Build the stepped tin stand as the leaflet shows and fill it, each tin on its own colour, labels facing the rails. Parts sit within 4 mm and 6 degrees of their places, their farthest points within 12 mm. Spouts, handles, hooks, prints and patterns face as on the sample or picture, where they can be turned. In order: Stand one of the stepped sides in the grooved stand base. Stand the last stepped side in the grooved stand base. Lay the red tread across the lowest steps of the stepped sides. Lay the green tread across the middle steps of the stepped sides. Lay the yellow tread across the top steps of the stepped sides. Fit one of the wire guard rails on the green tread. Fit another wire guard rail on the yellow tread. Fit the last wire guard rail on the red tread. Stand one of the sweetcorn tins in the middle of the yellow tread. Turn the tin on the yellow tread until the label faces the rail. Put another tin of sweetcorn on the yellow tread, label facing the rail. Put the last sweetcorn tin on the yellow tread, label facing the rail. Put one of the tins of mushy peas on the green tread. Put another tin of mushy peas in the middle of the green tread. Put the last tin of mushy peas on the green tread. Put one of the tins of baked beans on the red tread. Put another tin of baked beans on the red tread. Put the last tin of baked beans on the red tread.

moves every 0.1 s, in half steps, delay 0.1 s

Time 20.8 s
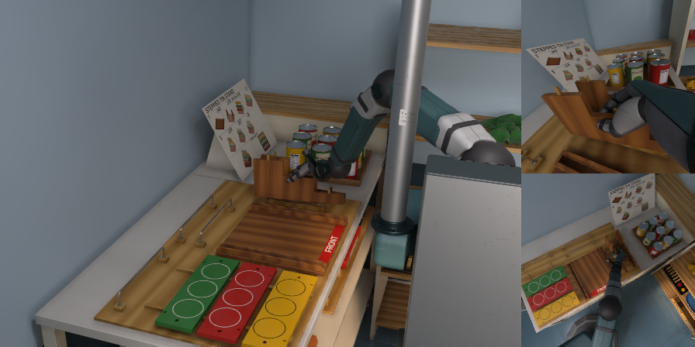C524 R526711713425561526532500595007t515534624i522556625m504556625e581609628

R500486474500498500500
R498494490
hold
hold
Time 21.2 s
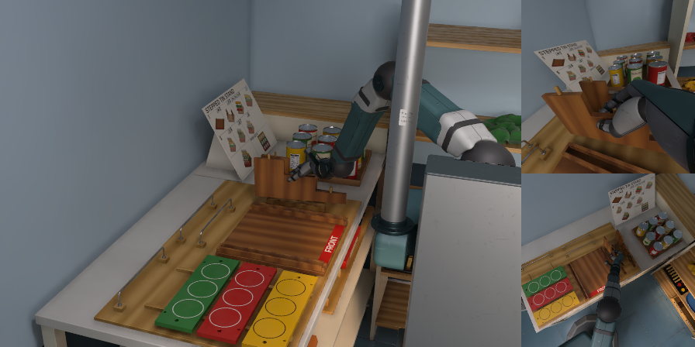C524 R526710709425561525531500595007t515534624i522556625m504556625e581606626

hold
hold
B498500500
B490500499
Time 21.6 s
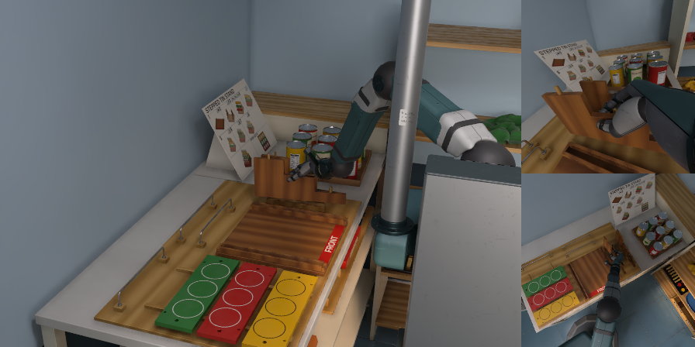C524 R526710709425561525531500595007t515534624i522556625m504556625e581606626

B479500499
B467500499
B458500499
B449500499
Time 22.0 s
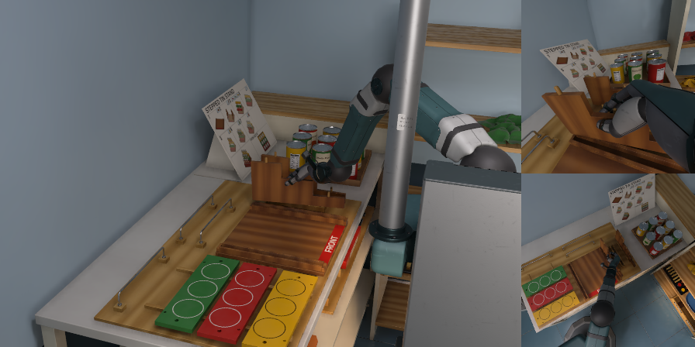C524 R522710698425561525531500595007t515534624i522556625m504556625e577606615

R501498498 B442500498
B436500498
B433500498
B431500498
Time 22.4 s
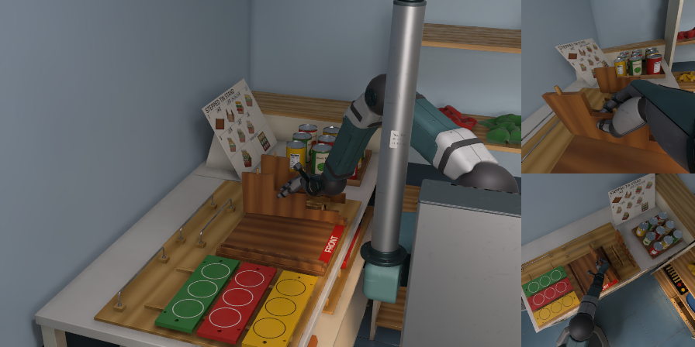C524 R515710673425561526532500595007t515534624i522556625m504556625e569606590

B431500498
B434500498
B438500498
B444500498
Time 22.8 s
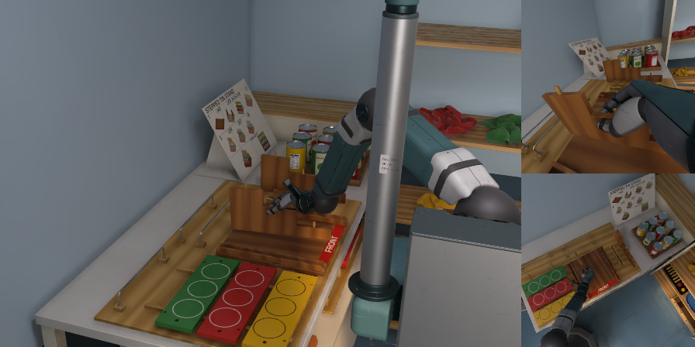C524 R507710647425561526532500595007t515534624i522556625m504556625e561606564

B452500498
B461500499
B471500499
B482500499
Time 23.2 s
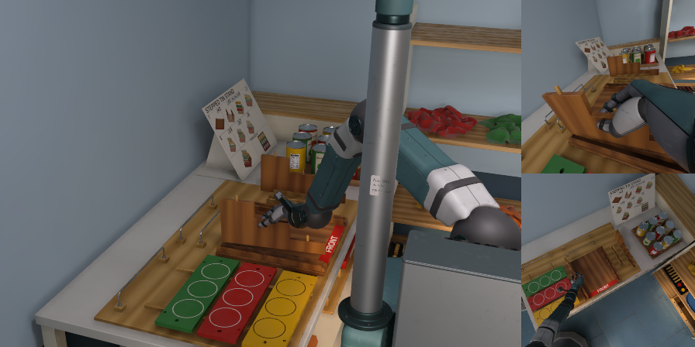C524 R502710631425561526533499594007t515534624i522556625m504556625e555606548

hold
hold
hold
hold
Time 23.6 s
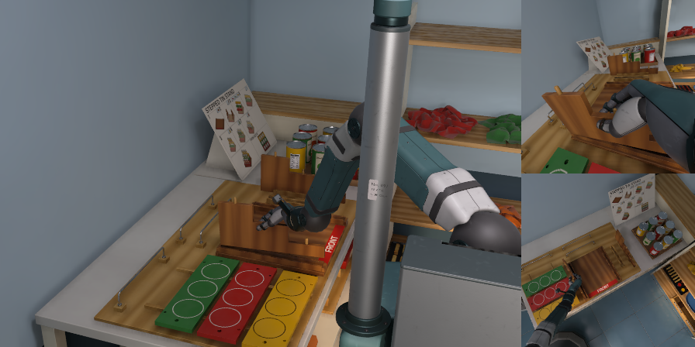C524 R502710630425561526533500594007t515534624i522556625m504556625e555606546

Ri498488496m501494498
hold
hold
hold
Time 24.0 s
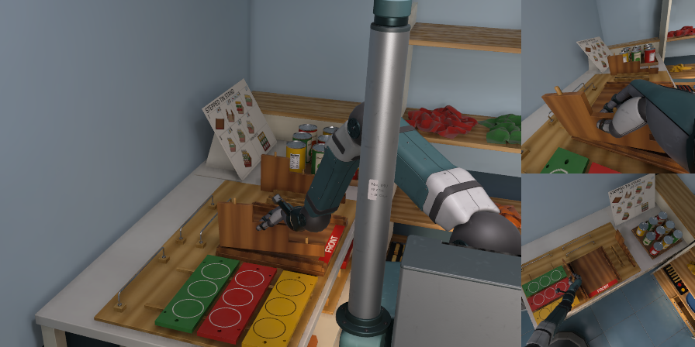C524 R502710630425561526533500594007t515534624i521556626m504556625e555606546

hold
R502504505498502504500
R505510513497506507500
R506514516496508509500
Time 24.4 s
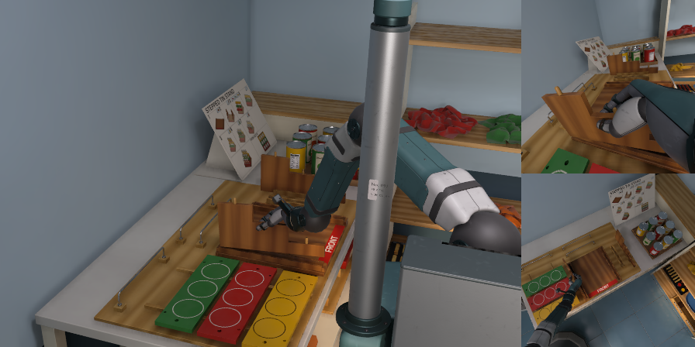C524 R502711631424559527535501594007t515534624i520556626m504556625e555608547

R505514515496506509500
R504514510500504506500
R504514506500502504500
R503508503499502502500
